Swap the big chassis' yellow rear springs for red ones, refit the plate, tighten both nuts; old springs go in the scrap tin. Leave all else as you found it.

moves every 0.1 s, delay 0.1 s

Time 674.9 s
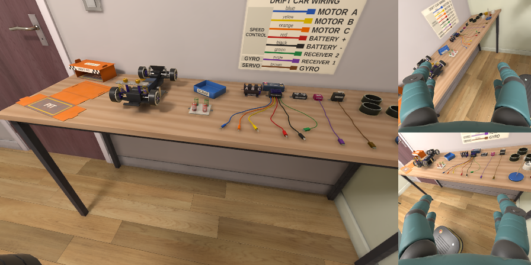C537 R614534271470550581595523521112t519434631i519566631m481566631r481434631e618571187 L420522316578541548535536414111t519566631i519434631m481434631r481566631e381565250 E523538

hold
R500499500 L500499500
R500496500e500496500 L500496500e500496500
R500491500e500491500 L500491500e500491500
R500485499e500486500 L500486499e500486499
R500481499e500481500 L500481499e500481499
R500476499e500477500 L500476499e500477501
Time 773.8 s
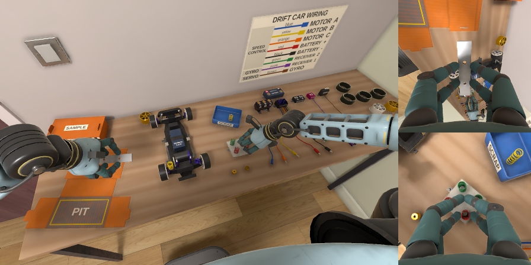C552 R547650354459587528556500583000t519493630i519506631m481516631r481486631e612560291 L440611316515589543497457590018t519517631i519483631m481484631r481517631e380574237 E483553

R500496499t500502499i500496498m500494498r500506498
R500491499t500501500i500498499m500496499r500504499
R499484499t499500500
R499478499t500501500i500498499
R499470499
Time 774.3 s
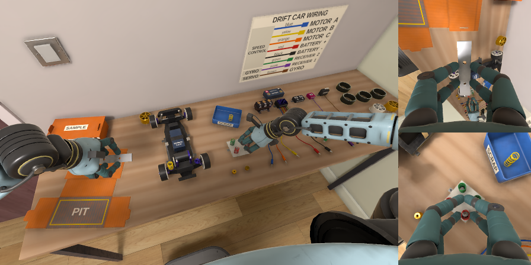C552 R547647354459587528556500583000t518493630i519506630m481517631r481486631e613559290 L440611316515589543497457590018t519517631i519483631m481484631r481517631e380574237 E483553

R500463499t500501499
R497454498500499500500t500502499i500497499
R492448495500498500500
R480451490500497500500
R465461483
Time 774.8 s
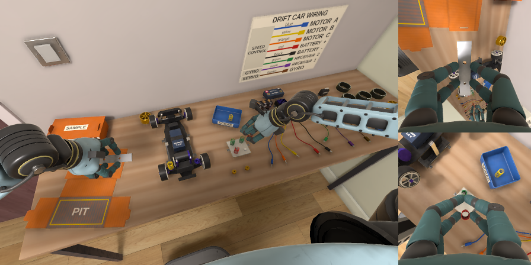C552 R545629353459587528555500583000t519493630i519506630m481517631r481486631e616555285 L440611316515589543497457590018t519517631i519483631m481484631r481517631e379574237 E483553

R451477477500497500500
R444490474e486503524
R442498473500497501500
R442501472
R442503471500498501500
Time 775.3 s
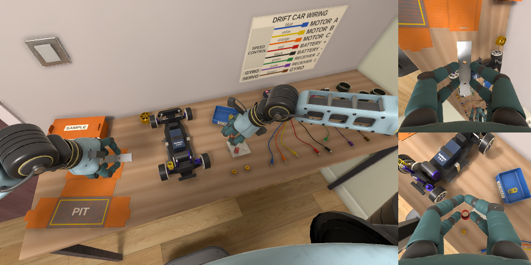C552 R524622344458587526552500585000t519493630i519506630m481517631r481486631e613554291 L440611316515589543497457590018t519517631i519483631m481484631r481517631e380574237 E483553

R442503471500498500500 Lm500509497r500493498
R446503473500498500500
R452502476500498500500
R464504482
R478507489500499501500
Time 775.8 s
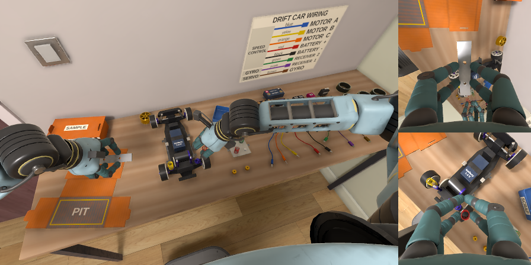C552 R501624334457587525550500587000t519493630i519506630m481517631r481486631e600560305 L440611316515589543497457590018t519517631i519483631m481484631r481518631e380574237 E483553

R491507494
hold
hold
hold
R500500499
hold
